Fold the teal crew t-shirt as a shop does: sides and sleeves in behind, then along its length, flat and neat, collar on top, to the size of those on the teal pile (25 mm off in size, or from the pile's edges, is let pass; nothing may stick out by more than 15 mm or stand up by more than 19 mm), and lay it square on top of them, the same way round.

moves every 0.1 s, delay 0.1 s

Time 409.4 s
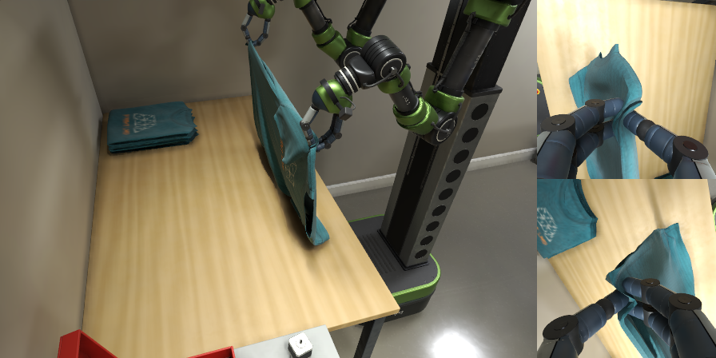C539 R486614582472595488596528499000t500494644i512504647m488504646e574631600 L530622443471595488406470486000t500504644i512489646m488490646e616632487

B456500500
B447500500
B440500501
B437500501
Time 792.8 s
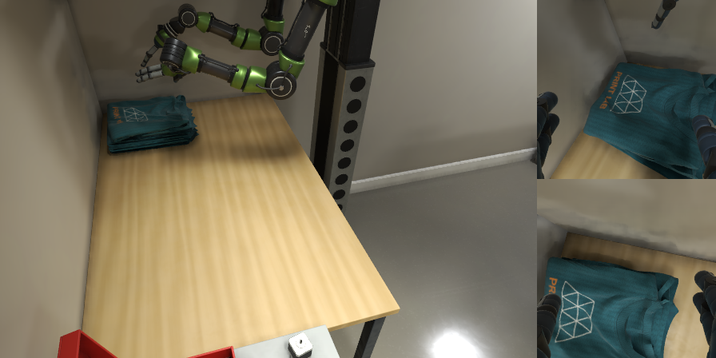C539 R386654633465591521579517558126t500425645i512574647m488574647e497636650 L399646577430556545569535564126t500575645i512426646m488426646e509631545

R483473490497501502500 L494485494505501501500
R484473490497501502500 L494485494504501501500
R484474490497501502500 L495486494504501500500
R486476491498501502500 L496487495504501500500
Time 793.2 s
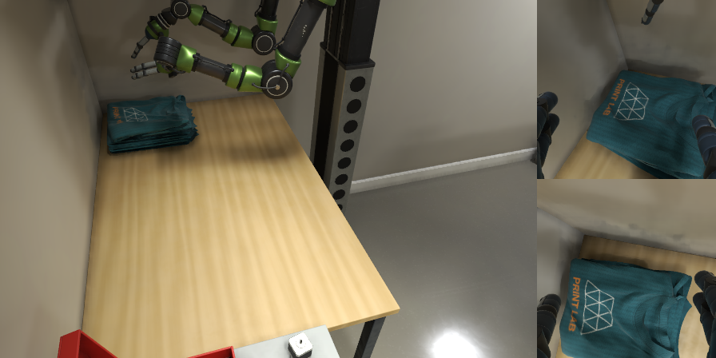C539 R380645629463591519579521557126t500425645i512574647m488574647e491635648 L397641575430553548569532565126t500575645i512426646m488426646e507630544

R488480492498501502500 L496489496503501500500
R491483494 L497492497503501500500
R495488496 L498494498
R497492497499500501500 L500495498
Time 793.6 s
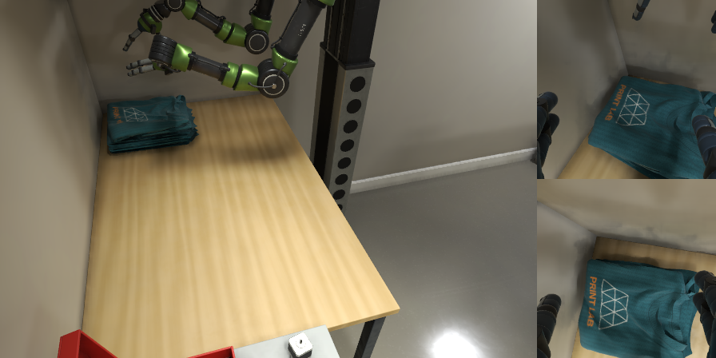C539 R375638626461591517580524555126t500425645i512574647m488574647e484633646 L395638574431551552570529565126t500575645i512426646m488426646e504629543

hold
L501498500
R501498500
hold
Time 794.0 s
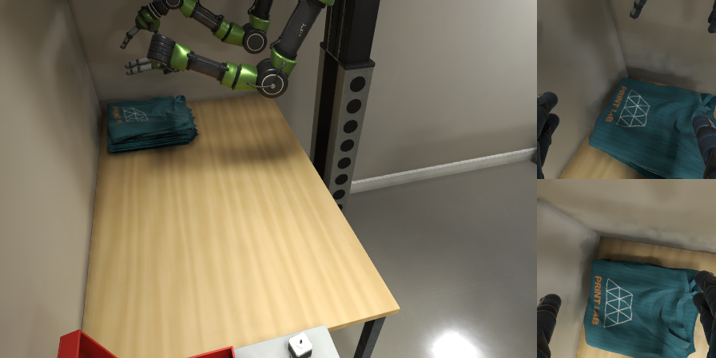C539 R374636625461591516580525555126t500425645i512574647m488574647e483633646 L394637573431551552570529565126t500575645i512426646m488426646e503628543

hold
Rt500504500i500496500m500496500 L501499500500499500500t500495500i500505500m500505500
R500499500501499500500t500512500i500488500m500488500 L500499500500498500500t500487500i500513500m500513500
R499499499501496500500t500512500i500488500 L499499500501496499500t500488500i500513500m500513500
R498499498502494500500t500511500i500489500m500490500 L498499500501495498500t500488500i500512500m500512500
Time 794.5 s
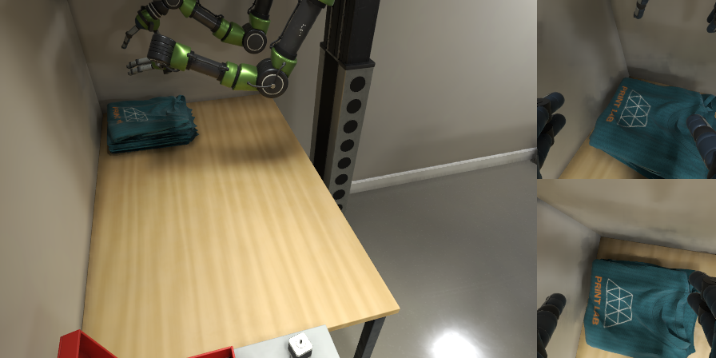C539 R374636625460590516579524557111t500435646i512563647m488564647e483633646 L394637573430551551569528567110t500564646i512437647m488437647e503628543

R496500498502492501500t500511500i500489500m500490500 L497499501501493496500t500488500i500512500m500512500
R495500498503491501500t500511500i500489500m500489500 L495499501501491495500t500488500i500512500m500512500
R494500498503489501500t500511500i500489500m500489500 L494499501501489495500t500488500i500512500m500512500
R494499497504487500500t500511500i500489500m500489500 L493499500501488495500t500488500i500512500m500512500
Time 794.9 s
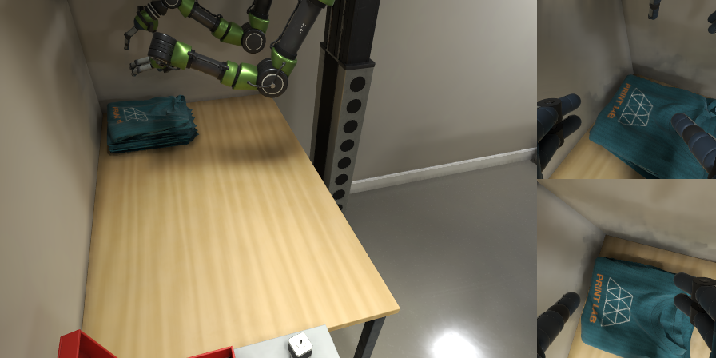C539 R372636625458590515573523564089t500446646i512552647m488553647e482633646 L392637573429553545564524573085t500552646i512449646m488449647e503628544

R494499497504486500500t500511500i500489500m500489500 L493499500500487494500t500488500i500512500m500512500
R493499497504486500500t500511500i500489500m500489500 L493499501501487494500t500488500i500512500m500512500
R493499497504487500500t500511500i500488500m500489500 L493498501501487494500t500488500i500512500m500512500
R493499497504487501500t500512500i500488500m500488500 L493499501501487494500t500496500i500503500m500503500
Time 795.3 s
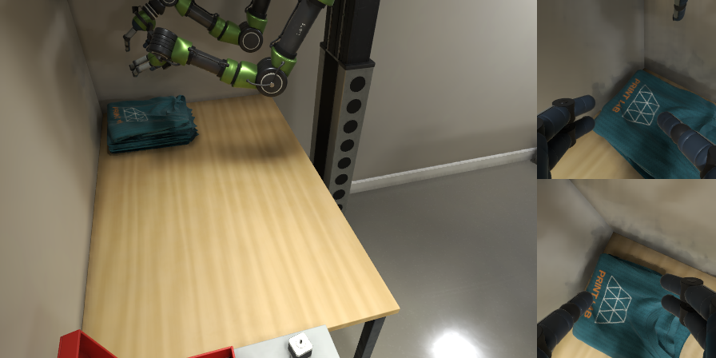C539 R369636623456589512560519578060t500461646i512538647m488539647e478631646 L389637573426559533552518583054t500536646i512465647m488465647e503628545

R493499497504487501500t500504500i500498500m500497500 L493498500501487494500t500490498i500507499m500507499
R493500497504487500500t500510498i500492499m500492499 L493499500501487494500t500496500i500503500m500503500
R493499497504487500500t500504500i500496500m500496500 L493499500501487494500t500496500i500505500m500505500
R493499497504486500500t500509498i500493499m500493499 L493499501501488494500t500494499i500505500m500505500
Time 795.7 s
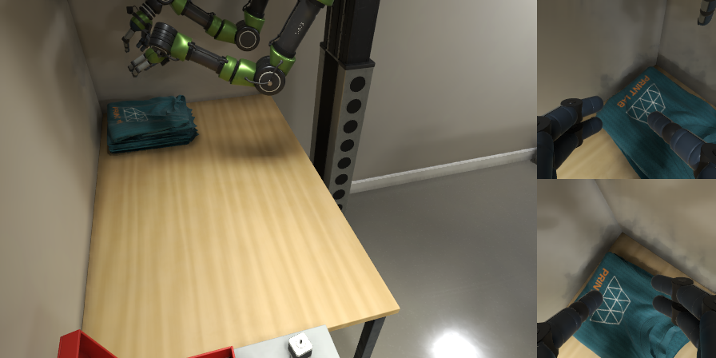C539 R366636622454588509546515587042t500471645i512530646m488530647e475630647 L386637573427565522540514591042t500529645i512470646m488470646e501627547

R493499497504486501500t500519494i500485496m500484496 L492498501501487494500t500482494i500514497m500514497
R493499497504486501500t500499500i500499500m500499500 L492498501501487494500t500496500i500503500m500503500
R493499497504487500500i500503501 L492498501501487494500t500506502i500497501m500498501
R494499497504487500500 L493499500501488494500i500494502
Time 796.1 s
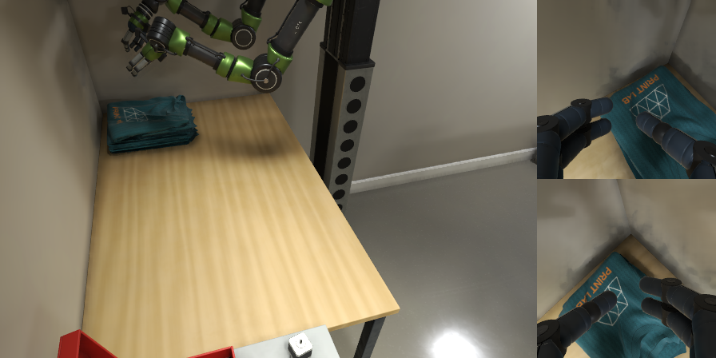C539 R363636621452587506533511594027t500479643i512522645m488523645e472629647 L383636573429569513528510596025t500520643i512477645m488477645e499627548

R493499497504487500500 L493499500501487494500
R493499497504487500500m500501500 L493499500501487494500m500498500
R493499496504486500500 L492498501501487494500
R493498496504486501500 L492498500501487494500
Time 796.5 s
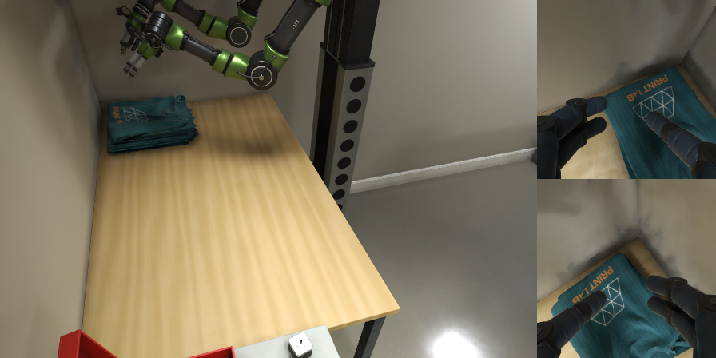C539 R360636620451587503517506598039t500472645i512527646m488528647e468627647 L380637573433575503513508599038t500528646i512473647m488473647e496625550

R493499497504487501500 L492498500501487494500
R493499497504487500500 L493499500500488494500
R493499497504487500500 L493499500500488494500
R494499497504486500500 L492498500501487494500
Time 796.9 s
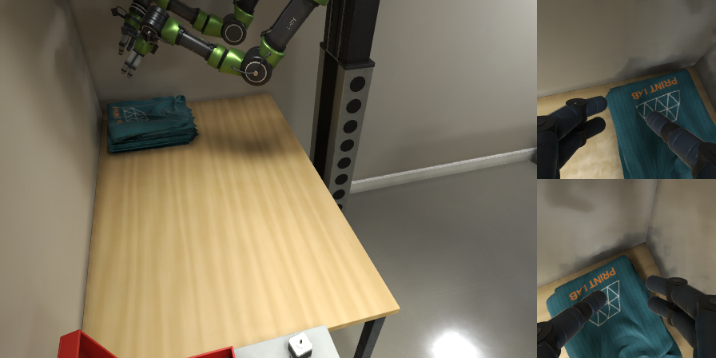C539 R357636619451587498498501600039t500471645i512527646m488528647e462624647 L376637573441580492496507600039t500529646i512473647m488472647e491621552

R493499497504487500500 L492498500501487494500
R493499496504487500500 L492498500501487495500
R493499496503488500500 L493499500501488495500
R495499497503488500500 L494499500501489495500
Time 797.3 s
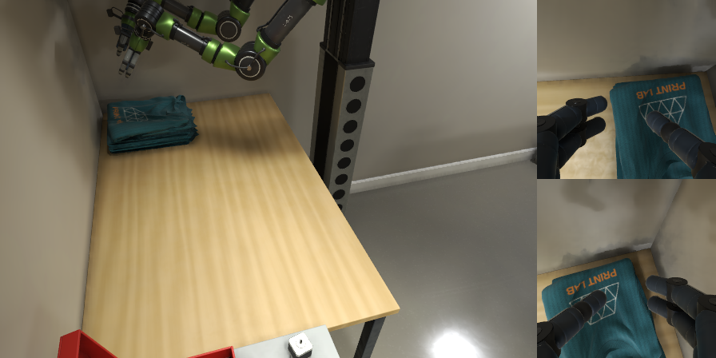C539 R354637618451587495482496598039t500471645i512527646m488528647e458621647 L373636573448584485481506598039t500529646i512473647m488472647e487618555

R496498497503490501500 L495499500501491496500
R497499498503492501500 L496498500500493497500
R498499498502494500500 L498499500500495498500
L499498499500496498500
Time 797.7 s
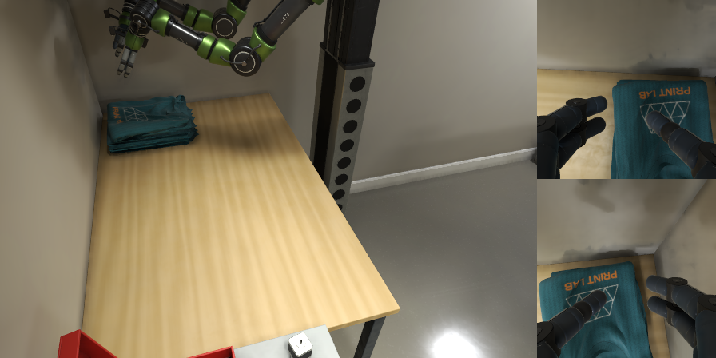C539 R352637617451587492473493596039t500471645i512527646m488528647e455619647 L371636573454586481472506596039t500529646i512473647m488472647e484616556

hold
R501499499
hold
hold
hold
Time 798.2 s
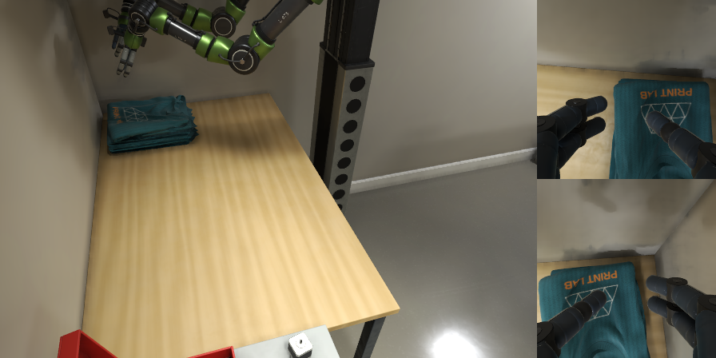C539 R352637617452587492471493595039t500471645i512527646m488528647e454618647 L371636573455587480470507595039t500529646i512473647m488472647e483615556

R502500499 L502501499
R502504499e499504500 L502505499e499504499
R502511499e499510500 L502511499e499510499
R502518500e498517500 L501518499e499518500
R501524500e499522500 L501525500e499522500
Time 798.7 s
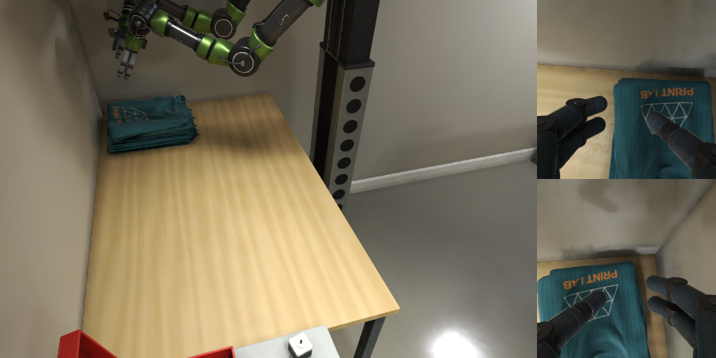C539 R352639617452587492471493595039t500471645i512527646m488528647e454620647 L371639573455587480470507595039t500529646i512473647m488472647e483616556

R501530500e500525500 L501530500e500525499
R501529499e500525500 L502529500e500525499
R502526499e499524500 L502526499e499525499
R502523499e498524499 L502524499e499524499
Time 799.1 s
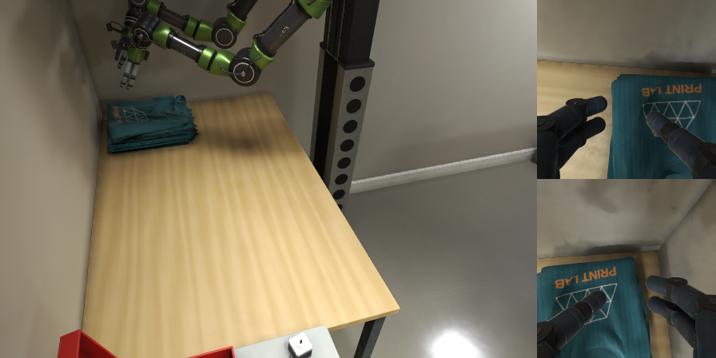C539 R352650617452587492471493595039t500471645i512527646m488528647e454628647 L371649573456587480470507595039t500529646i512473647m488472647e483625556

R502523499e498524500 L501524499e498524499
R501524499e498524500 L501524499e498524499
R501525499e498524500 L501525499e498524500
R501523499e498524500 L501523499e498524500
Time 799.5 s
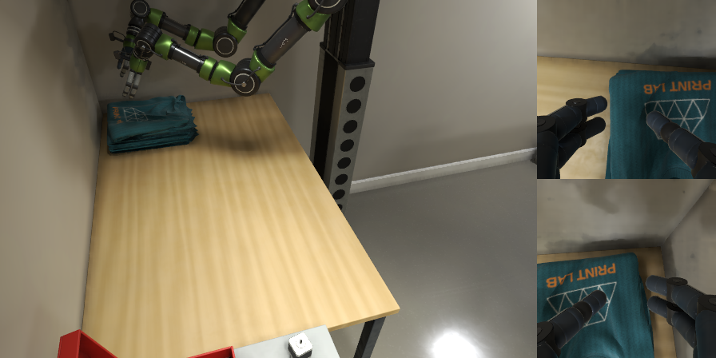C539 R352660617452587492471493595039t500471645i512527646m488528647e454640647 L371660573455587480470507595039t500529646i512473647m488472647e483636556

R502524500e499525500 L502525499e499525500
R502524500e498525500 L502524500e499525500
R502525500e498525500 L502525500e499525500
R501524499e498524500 L501524500e498524500
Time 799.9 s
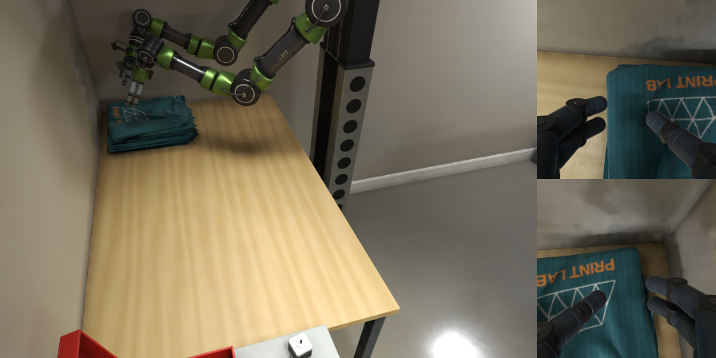C539 R352669617452587492471493595039t500471645i512527646m488528647e454649647 L371669573455587480470507595039t500529646i512473647m488472647e483646556

R501524499e498524499 L501524499e498524499
R501524499e498524499 L501524499e498524499
R501521499e498524500 L502522499e498524499
R502516499e497522499 L502517499e497522500
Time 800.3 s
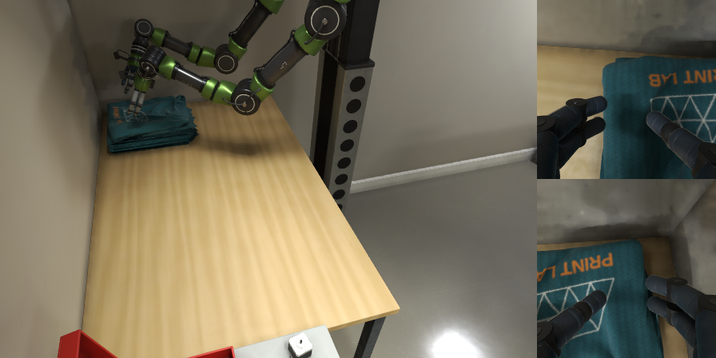C539 R352678617452587492471493595039t500471645i512527646m488528647e454658647 L371678573455587480470507595039t500529646i512473647m488472647e483655556

R502509500e497514500 L501510499e497514500
hold
R501500500
hold
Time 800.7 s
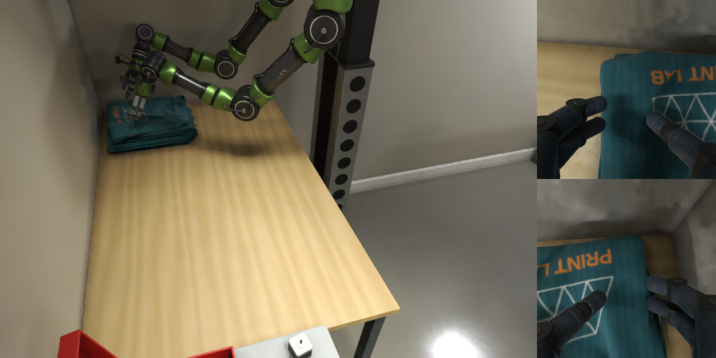C539 R352680617452587492471493595039t500471645i512527646m488528647e454662647 L371680573455587480470507595039t500529646i512473647m488472647e483658556

R501500499 L502500500
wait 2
R500500499 L500499499
R498500498 L497500499
R494502496 L493501498
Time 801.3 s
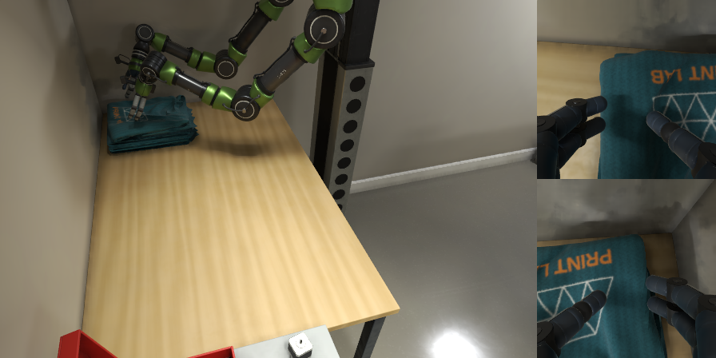C539 R352680617452587492471493595039t500471645i512527646m488528647e453662647 L371680573455587480470507595039t500529646i512473647m488472647e482658556

R490503495 L489503497
R486507494500499500500 L485505497
R485509493 L483507497
R485511493 L483510497
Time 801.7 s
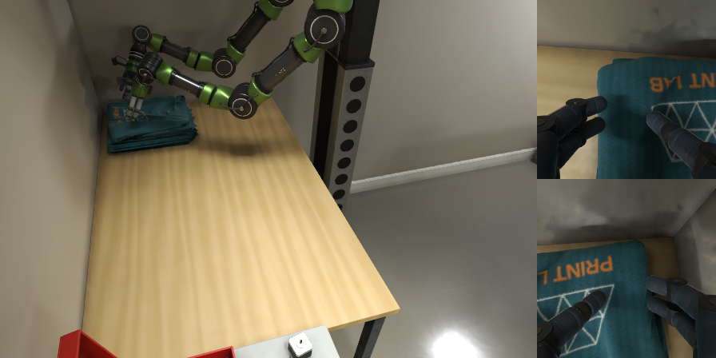C539 R347682615452587491470493595039t500471645i512527646m488528647e450659646 L366682572456587479470507595039t500529646i512473647m488472647e479655556

R487512493 L485511497
R490514495 L489513498
R492515495500500501500 L491514499
R494516497 L494515499
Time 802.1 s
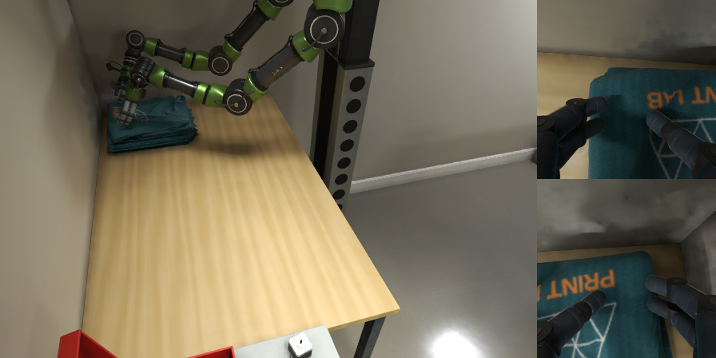C539 R342687613452587491470493595039t500471645i512527646m488528647e448657645 L361686572456587480470507595039t500529646i512473647m488472647e475652556

R496514497 L496514499
R498510498 L498511499
R500506499 L499507499
R501503499 L501504499
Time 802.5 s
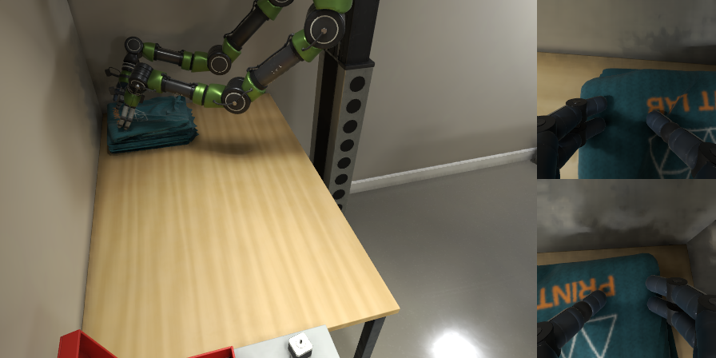C539 R341692613452587491470493595039t500471645i512527646m488528647e447656645 L359691572456587480470507595039t500529646i512473647m488472647e475651556

hold
hold
hold
R501500499 L501500499
R501502498 L501502499
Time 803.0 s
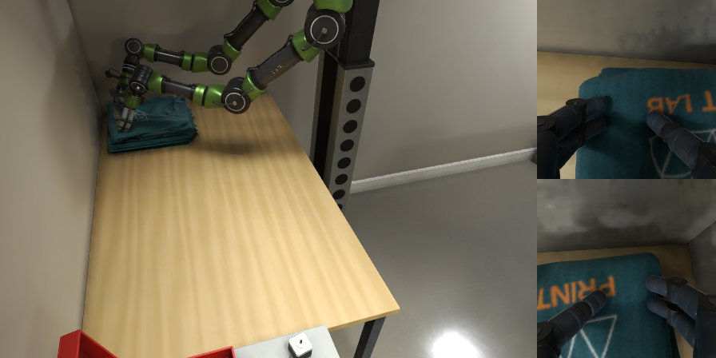C539 R340693612452587491470493595039t500471645i512527646m488528647e447656645 L359692572455587480470507595039t500529646i512473647m488472647e475651556

R501504497 L501505498
R502505496 L500507497
R502505496 L501507497
R502504496 L501505498
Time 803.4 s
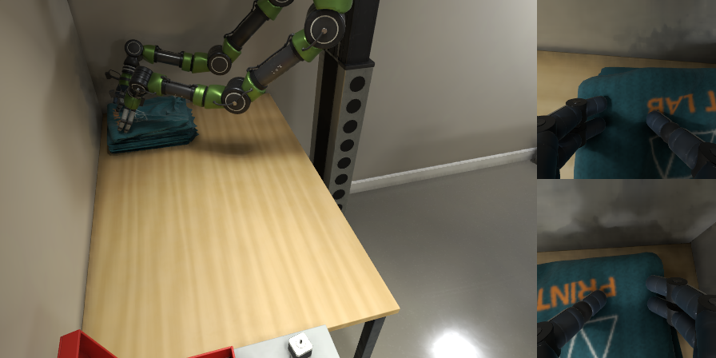C539 R340694612452587491470493595039t500471645i512527646m488528647e447656645 L358694571455587480470507595039t500529646i512473647m488472647e475651556

hold
L501501499
R501500499
hold
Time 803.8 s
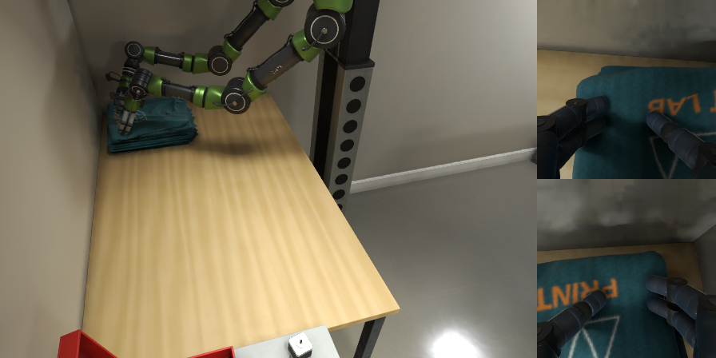C539 R341696611452587491470493595039t500471645i512527646m488528647e448656644 L358695571455587480470507595038t500529646i512473647m488472646e475651556

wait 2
Lt500501500
hold
L501500499
R501500500
L500501499
R500501499 L500501499m500499501
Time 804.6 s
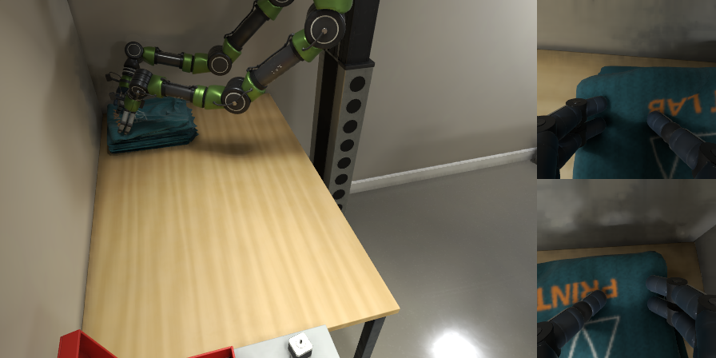C539 R340696611452587491470493595039t500471645i512527646m488528647e448656644 L358695571455587480470507595039t500529646i512473647m488473646e475651556

R500501499
hold
L501500499
L501501499
Lm500499500
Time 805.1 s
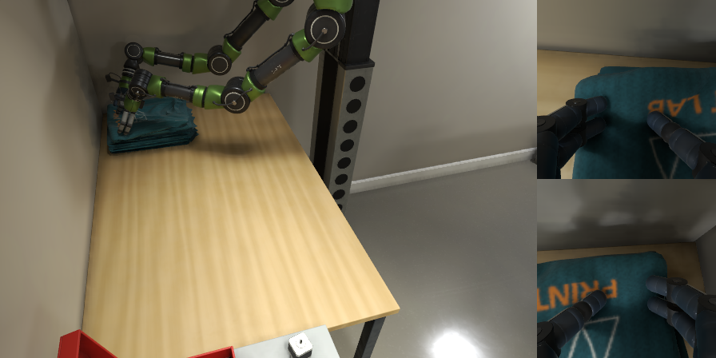C539 R340697611452587491470493595039t500471645i512527646m488528647e447656644 L358696571455587480470507595039t500529646i512473647m488472647e474650556

R501500499t500499501
hold
L501500499
hold
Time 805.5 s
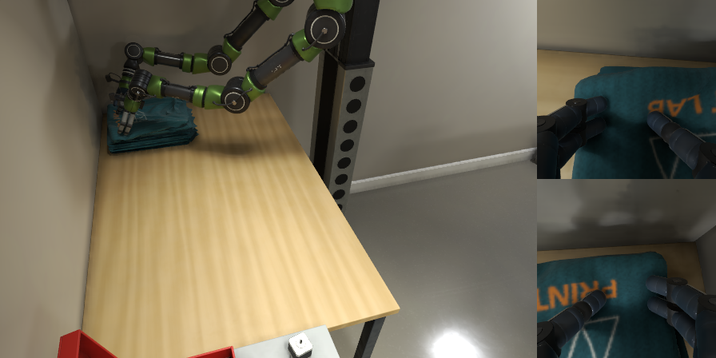C539 R340697611452587491470493595040t500471646i512527646m488528647e447656644 L358696571455587480470507595039t500529646i512473647m488472647e474650556

R500500499 Lt500499500
L501501499
Lm500498500
hold
Rt500500499
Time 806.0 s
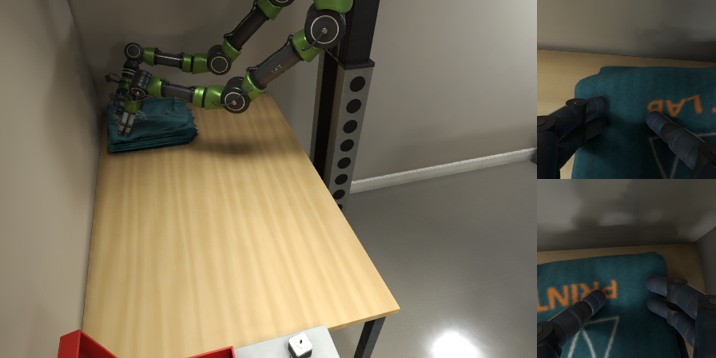C539 R340697611452587491470493595040t500471645i512527646m488528646e447656644 L358696571455587480470507595039t500528646i512473647m488472646e474650556

hold
Lt500501500
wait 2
R502500500 L501500499
R502501500 L501501499500501500500
R501502499 L501502499m500499501
R501503499t500501501 L501502499
Rm500500501 L501502499
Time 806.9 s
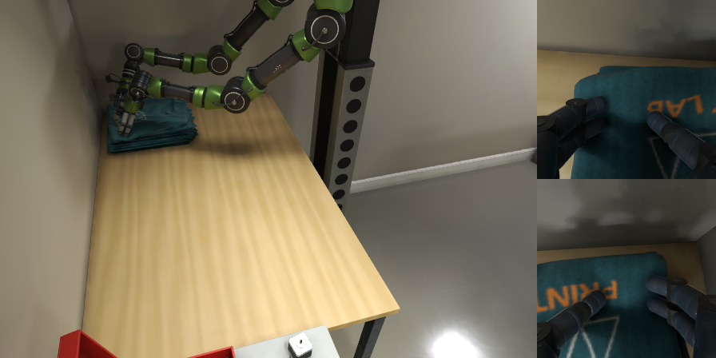C539 R340698611452587491470493595039t500471645i512527646m488528646e447656644 L358697571455587480471507595039t500529645i512473647m488472647e474650555

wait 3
Rt500499500
Lm500499500
hold
Rm500500499 Lm500499500
Lm500499500
hold
Lm500499500
L501500499m500500501
R500500499 L500500499
R499500499t500499499 L498500499
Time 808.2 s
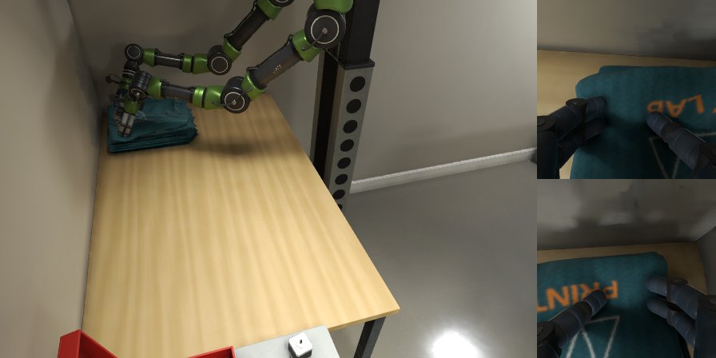C539 R340698611452587491470493595039t500471646i512527646m488528646e447656644 L358697571455587480471507595039t500529645i512473647m488472647e474650555

R497500499 L496500499
R496500499m500500501 L494500498501499500500
R496500499 L493500498m500499500
R497501499 L494500498
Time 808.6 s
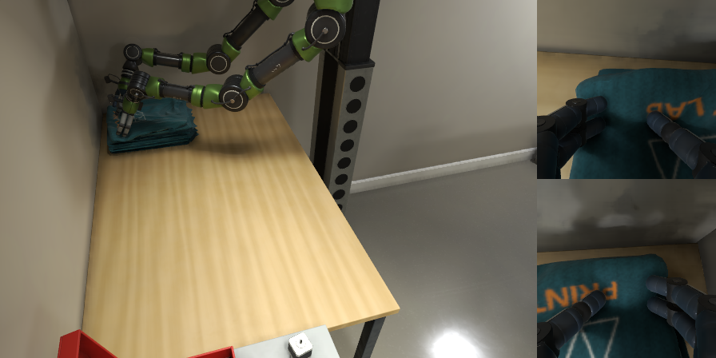C539 R339698611452587491470493595040t500471645i512527646m488528646e446655644 L356697570456587480470507595039t500529645i512473647m488472647e473649555

R498500499 L496501499500500500500
R499500500500500499500t500500501 Lm500501500
L499500500
hold
